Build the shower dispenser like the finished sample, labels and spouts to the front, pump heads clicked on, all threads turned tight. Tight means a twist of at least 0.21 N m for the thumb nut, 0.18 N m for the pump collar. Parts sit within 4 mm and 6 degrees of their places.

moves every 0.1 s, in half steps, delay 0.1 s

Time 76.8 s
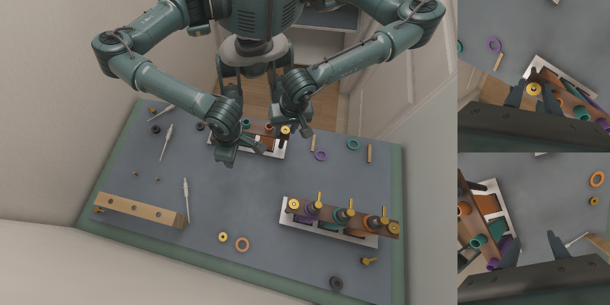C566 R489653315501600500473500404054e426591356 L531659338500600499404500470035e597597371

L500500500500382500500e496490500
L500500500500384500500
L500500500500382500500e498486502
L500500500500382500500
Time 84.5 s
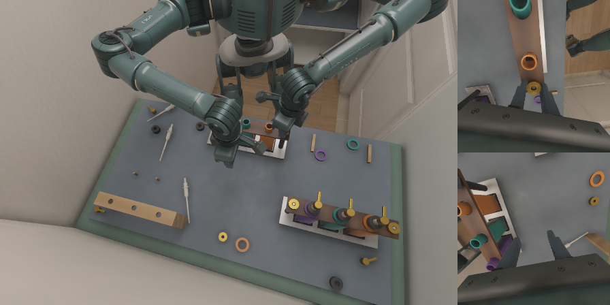C566 R489653315500600500473500404054e426591356 L531659338501600500574500567026e593584373

L500500500502618500493e508518497
L500500500502618500504
L500500500500618500500e506518496
L500500500500616502500
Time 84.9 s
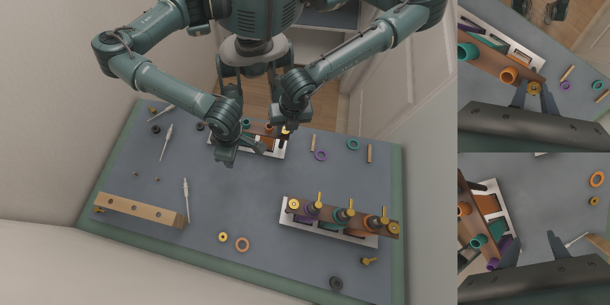C566 R489653315501600500473500404054e426591356 L531659338501600500599499485026e595589372

L500500500500618500500e506514498
L500500500500618500500
L500500500502616500500
L500500500500616500500e502512498
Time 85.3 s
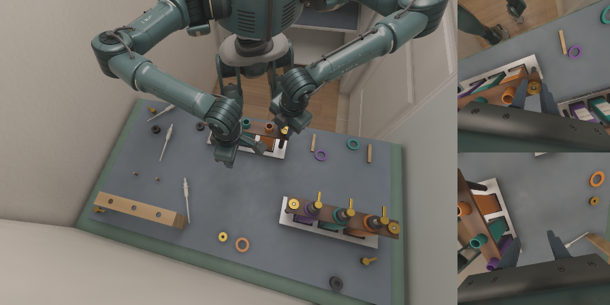C566 R489653315501600500473500404054e426591356 L531659338501600499550499413025e596593371

L500500500500618500500
L500500500502616500500e502510498
L500500500500616500500
L500500500500618500500
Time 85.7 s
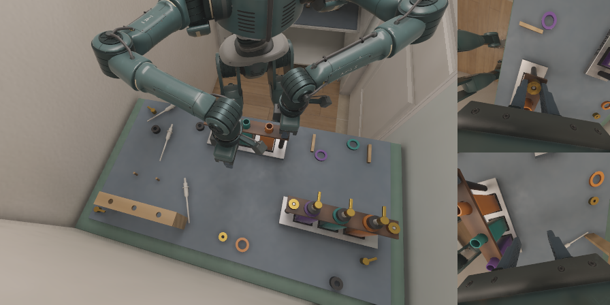C566 R489653315501600500473500404054e426590356 L531659338500600499464500407025e597595371

L500500500502618500500e500512498
L500500500500616500500
L500500500500618500500e498508498
L500500500500614500500
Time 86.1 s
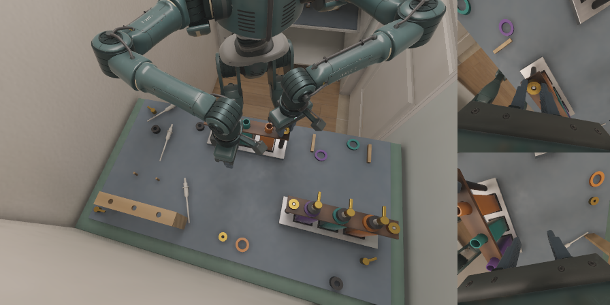C566 R489653315500600500473500404054e426591356 L531659338500600500405500470025e597598371

L500500500500590500500
L500500500500564500500
L500500500500534500500e498496500
hold
